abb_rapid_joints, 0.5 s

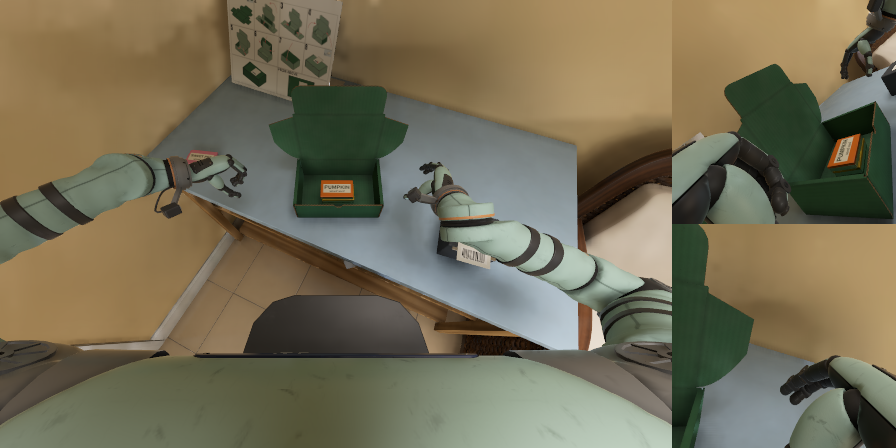R joints 24 54 -41 138 27 -98 139, 445 -192 894, 45 35 -82, 81 -56 20, 70, tips 13 -2 104, 17 81 105, 3 81 105. L joints 25 78 -35 117 119 -28 -25, 437 212 902, 9 -44 -89, -64 66 -39, 9, tips 13 -6 104, 16 -26 76, 5 -28 75. Torso joints 236. Base. Head 0 57. Camera 127 1 1339, 42 0 -91, 0 -100 0
T_ROB_R: MoveAbsJ [23.7,54.4,-40.8,138.1,27.1,-98.0,139.4], vmax, fine, tool0;
T_ROB_R: g_MoveTo 70.1;
T_ROB_R: Set_thumb [12.7,-2.0,104.3];
T_ROB_R: Set_index [17.5,80.6,105.4];
T_ROB_R: Set_middle [3.1,80.8,105.1];
T_ROB_L: MoveAbsJ [24.7,78.0,-35.0,116.9,119.3,-27.6,-24.9], vmax, fine, tool0;
T_ROB_L: g_MoveTo 8.8;
T_ROB_L: Set_thumb [12.7,-5.6,104.5];
T_ROB_L: Set_index [16.1,-26.3,76.0];
T_ROB_L: Set_middle [4.6,-27.8,74.8];
Set_torso [236.2];
Set_base [0.0,0.0,0.0];
Set_head [0.0,57.3];

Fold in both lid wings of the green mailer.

T_ROB_R: MoveAbsJ [22.9,52.9,-39.4,135.5,23.0,-95.1,142.5], vmax, fine, tool0;
T_ROB_R: g_MoveTo 47.0;
T_ROB_R: Set_thumb [13.3,17.0,103.4];
T_ROB_R: Set_index [17.4,68.1,105.0];
T_ROB_R: Set_middle [3.1,71.5,105.1];
T_ROB_L: MoveAbsJ [27.9,81.1,-43.8,117.7,122.3,-9.6,-27.1], vmax, fine, tool0;
T_ROB_L: g_MoveTo 41.2;
T_ROB_L: Set_thumb [12.7,-10.6,104.5];
T_ROB_L: Set_index [17.7,-66.2,105.0];
T_ROB_L: Set_middle [3.4,-65.3,104.7];
Set_base [-0.1,0.0,0.0];
